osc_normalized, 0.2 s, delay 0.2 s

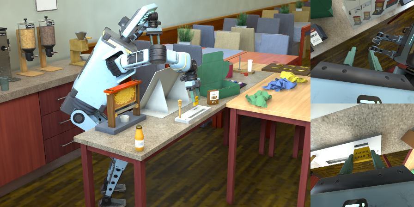R 554 -316 80, 17 -14 -97, 65 76 1, 50. L 364 189 340, 6 -41 -91, -99 -17 1, 38. Base. Camera 65 -2571 791, 10 95 -31, 99 -11 -1

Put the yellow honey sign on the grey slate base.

[-0.038, -0.014, 0.158, 0.049, 0.063, 0.000, 0.16, 0.000, 0.000, 0.000, 0.000, 0.000, 0.000, 0.31, 0.000, 0.000, 0.000]
